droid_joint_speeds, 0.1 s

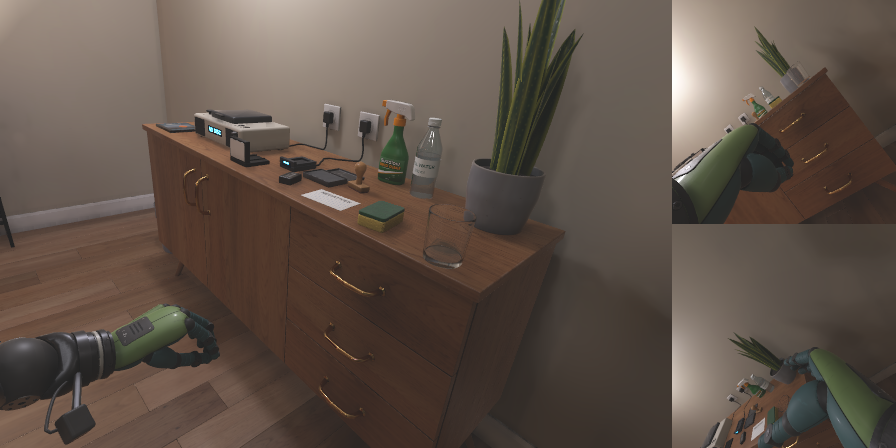R joints -3 22 0 136 48 -49 74, 464 -117 517, 30 95 -11, 95 -31 -7, 96, tips 15 -12 123, 21 106 124, 4 106 125, -13 107 122, -28 104 102. L joints -33 -1 17 82 152 -32 -150, 303 310 49, 64 2 -77, -77 -4 -64, 0, tips 15 -44 124, 21 -54 125, 4 -51 125, -13 -51 122, -27 -53 109. Camera 136 -126 475, 62 67 -40, 75 -65 9

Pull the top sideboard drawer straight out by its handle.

[0.00, 0.00, 0.00, 0.00, 0.00, 0.00, 0.00, 0.00, 0.000, 0.000, 0.000, 0.000, 0.000, 0.000, 0.000, 0.000, 0.000, 0.000, 0.000, 0.000, 0.000, 0.000, 0.000, 0.00, 0.00, 0.00, 0.00, 0.00, 0.00, 0.00, 0.96, 0.196, -0.111, -0.075, 0.020, -0.284, -0.029, -0.014, -0.241, 0.035, -0.015, -0.145, 0.025, -0.030, -0.056, 0.010]
